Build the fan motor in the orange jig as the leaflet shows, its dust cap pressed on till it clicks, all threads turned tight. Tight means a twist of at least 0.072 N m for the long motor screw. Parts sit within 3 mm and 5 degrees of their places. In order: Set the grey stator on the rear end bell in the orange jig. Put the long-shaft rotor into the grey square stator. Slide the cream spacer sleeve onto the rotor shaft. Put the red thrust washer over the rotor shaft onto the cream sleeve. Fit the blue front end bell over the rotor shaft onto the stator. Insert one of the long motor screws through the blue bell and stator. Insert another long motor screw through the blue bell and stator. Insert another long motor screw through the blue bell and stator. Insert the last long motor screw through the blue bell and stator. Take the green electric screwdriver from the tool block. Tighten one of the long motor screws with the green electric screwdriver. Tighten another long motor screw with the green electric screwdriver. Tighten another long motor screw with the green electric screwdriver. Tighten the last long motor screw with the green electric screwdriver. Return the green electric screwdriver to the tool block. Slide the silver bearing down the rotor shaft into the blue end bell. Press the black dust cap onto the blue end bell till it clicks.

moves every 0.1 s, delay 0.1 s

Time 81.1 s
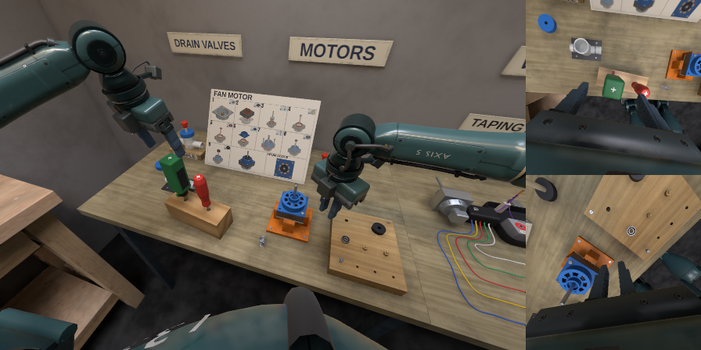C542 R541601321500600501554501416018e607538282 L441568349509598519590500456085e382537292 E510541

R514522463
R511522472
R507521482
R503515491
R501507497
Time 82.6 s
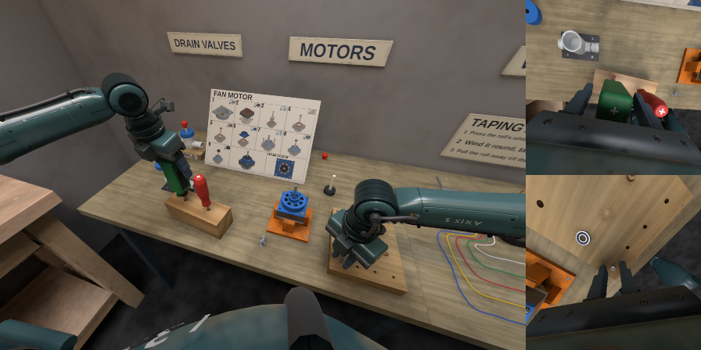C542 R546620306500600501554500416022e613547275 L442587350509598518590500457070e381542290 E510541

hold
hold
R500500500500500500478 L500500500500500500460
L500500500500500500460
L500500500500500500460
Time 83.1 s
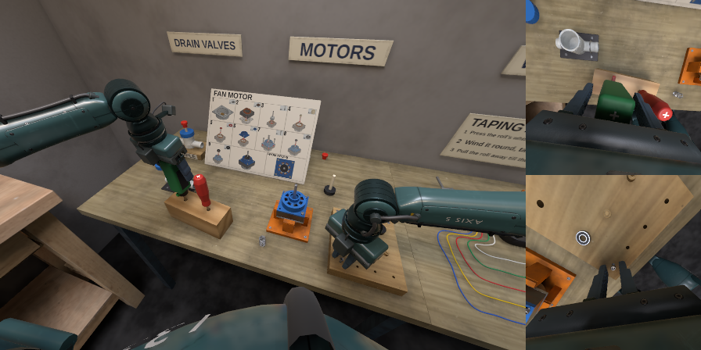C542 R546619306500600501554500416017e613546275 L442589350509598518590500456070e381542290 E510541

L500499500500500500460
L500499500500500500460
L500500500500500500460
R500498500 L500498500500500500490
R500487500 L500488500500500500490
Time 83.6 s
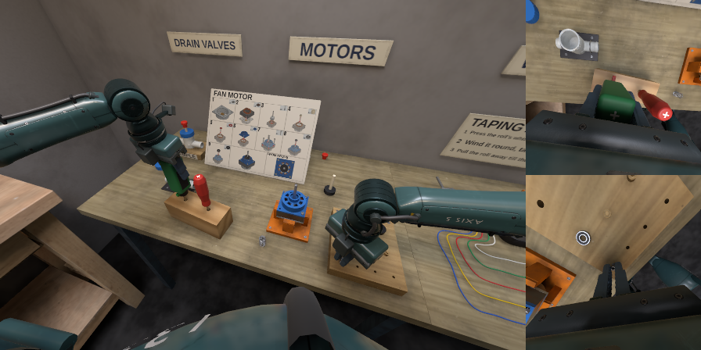C542 R546619306500600501554500416008e613546275 L442589350509598518590500456042e381542290 E510541

R499474500 L500475500500500500490
R495463503 L501461500
R489458509 L501454499
R479459518 L501456500
R471465525 L504463501500499500500
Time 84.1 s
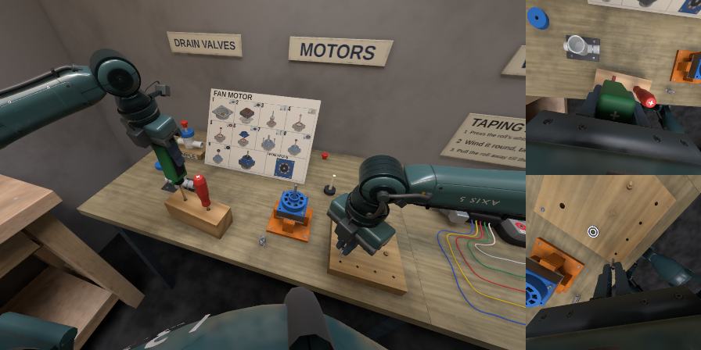C542 R543603308500600501554501416008e610537279 L442572350509598518590500457042e383537293 E510541

R464473530 L515472504500496500500
R461480534e459487529 L527479508501494500500
R460487536 L535487510501493501500
R459492536 L537494510500493501500
R461499533 L531500508500494500500
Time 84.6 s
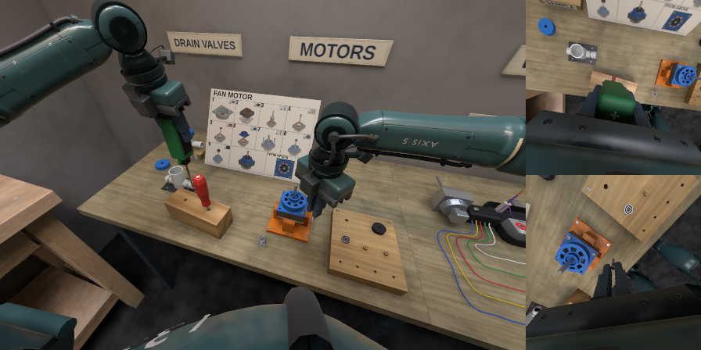C542 R524591325501600500554500416008e589532293 L454561353506598519594501465042e395532303 E510541

R465505530 L521504506500496500500
R475512522 L510503503
R485515513
R494511506
hold
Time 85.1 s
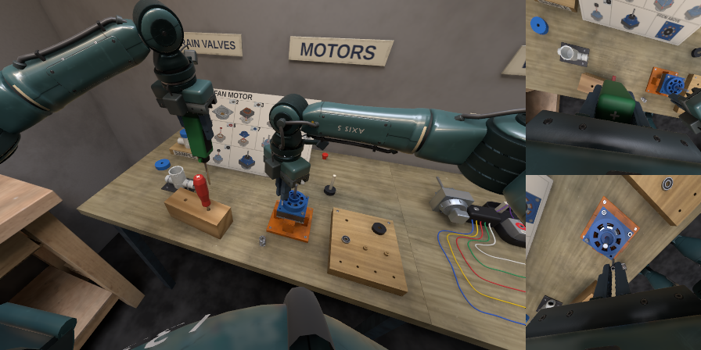C542 R511595336501600500554500416008e576535298 L461562355505598519595501469042e399532307 E510541

L500499499
hold
hold
L500499500
hold
R501501500
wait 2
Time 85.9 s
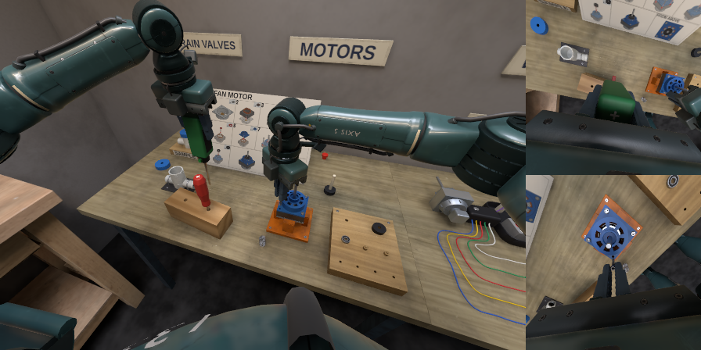C542 R510596337500600501554500416008e575536298 L461562355505598519595501469042e399532307 E510541

hold
R499504499
R499508499
R499511499
R500509500
R500506500
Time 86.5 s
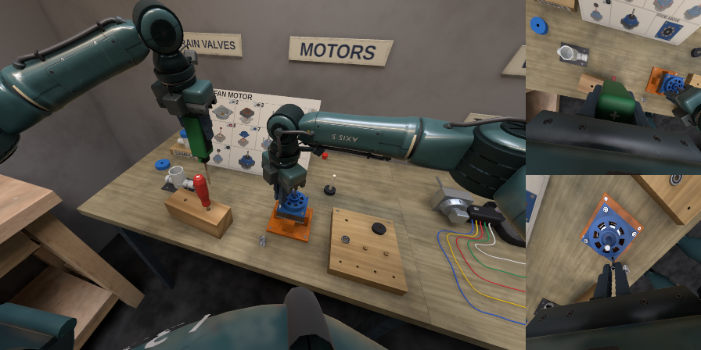C542 R510600336500600500554500416008e575537298 L461562355505598519595501469042e399532307 E510541

hold
R500500500
hold
R500500500
R500506499
R500513499
R500517499
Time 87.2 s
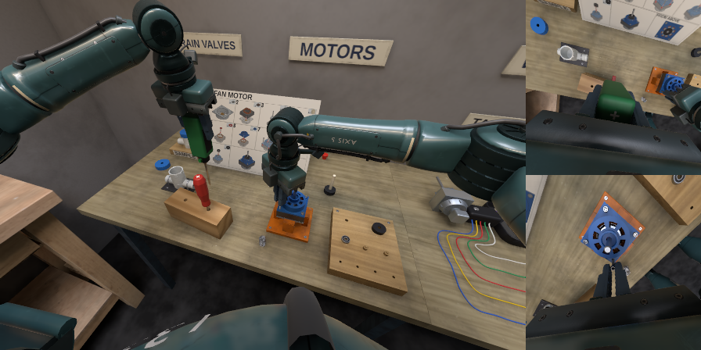C542 R510601337500600501554500416008e575538299 L461562355505598519595501469042e399532307 E510541

R500515500
R500509500
hold
hold
hold
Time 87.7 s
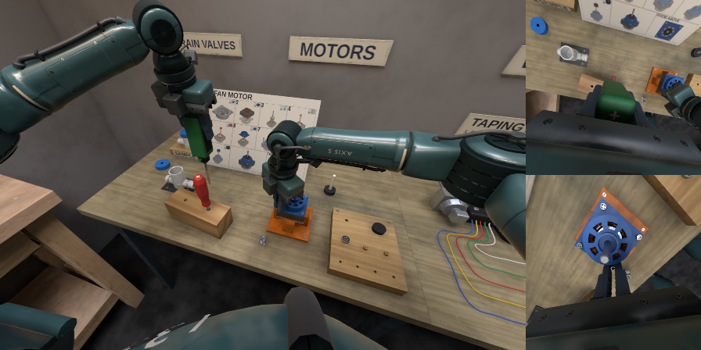C542 R510607336500600501554500416008e575541299 L461562355505598519595501469042e399532307 E510541

hold
R500499500500500500510
hold
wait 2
R500498499
R500486499
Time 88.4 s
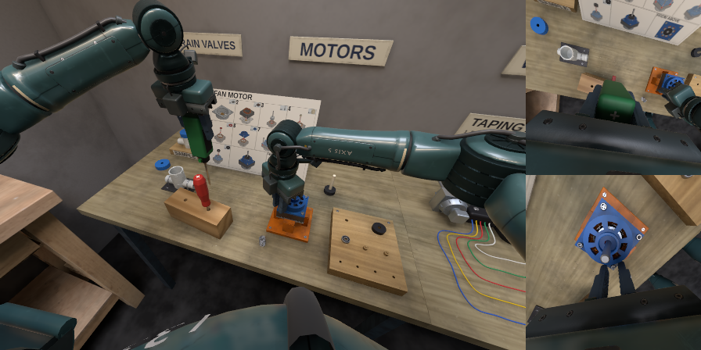C542 R510607336500600501554500416018e575541299 L461562355505598519595501469042e399532307 E510541

R501472499
R505457498
R510449496 L502498499
R519449491 L510494496
R528454487 L521489493e512491507
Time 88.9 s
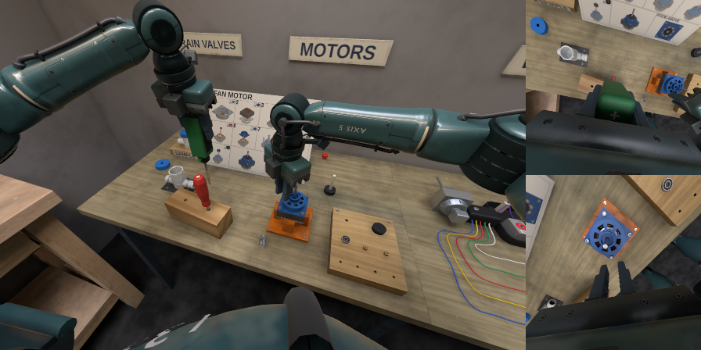C542 R512591335500600501553501416018e578533297 L461562355505598519595501469042e399532307 E510541

R538463483 L536488488e521490512
R546473480 L546491485500499500500e529489515
R551485478 L551495483
R552493478 L552497483
R553500478 L553500482
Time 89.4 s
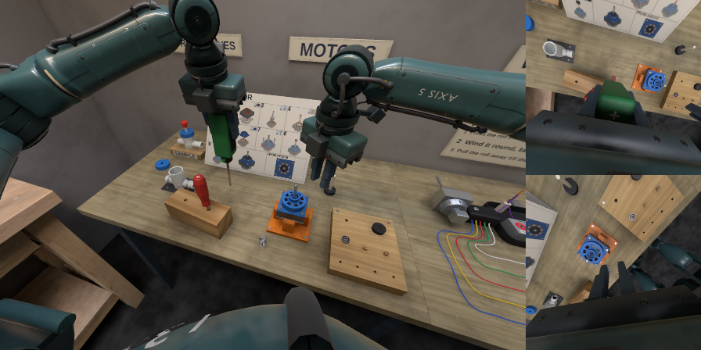C542 R532574327500600501553501415018e597525287 L480558349505598519595501470042e411528313 E510541

R553506477e543506463 L553502483
R552512477e539508461 L549506484
R551517478e535510459 L543509485
R546521481 L531512489
R540522483 L520512493
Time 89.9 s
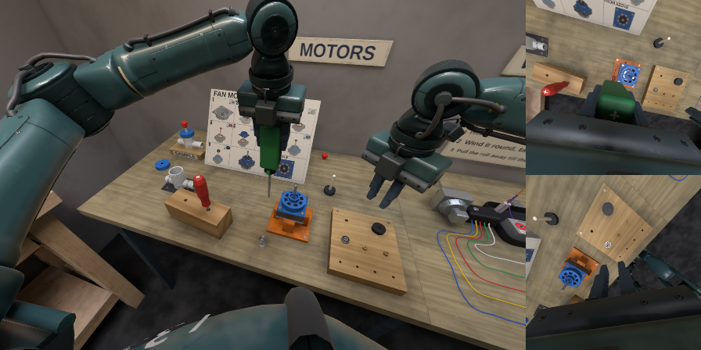C542 R560577315500600501553501415018e619529268 L506561340505598519595501470042e432526319 E510541

R528521488 L509508497
R518519492
R508512497
R502504499
hold
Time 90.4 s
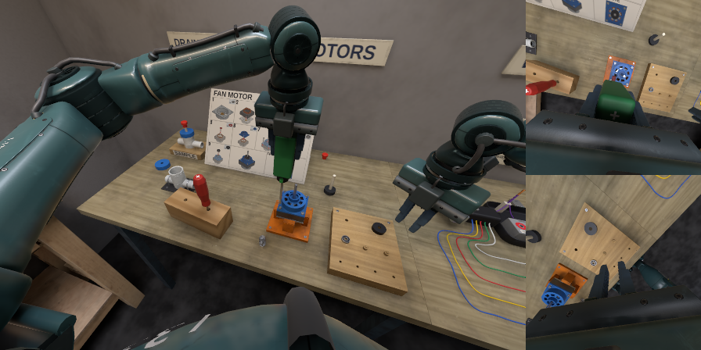C542 R573587309501600501553500415018e626535255 L512564339506598519595500470042e436528320 E510541

hold
R500500500
hold
L500500500501500500500
L501503501
L502505501
L501506500
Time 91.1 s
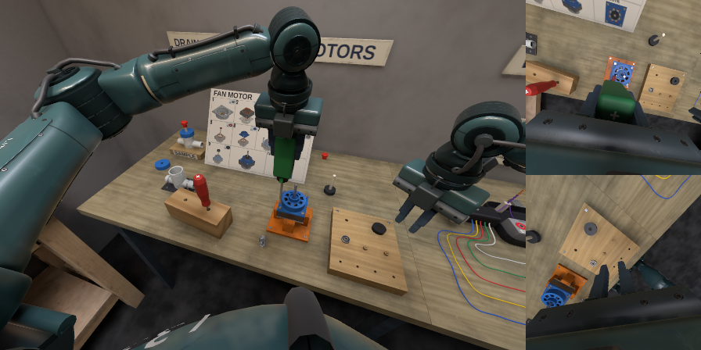C542 R573587309501600501553500415018e626535255 L512565339506598520595501470042e436528320 E510541

L500505500
L500504500
L500503500
L500503499
hold
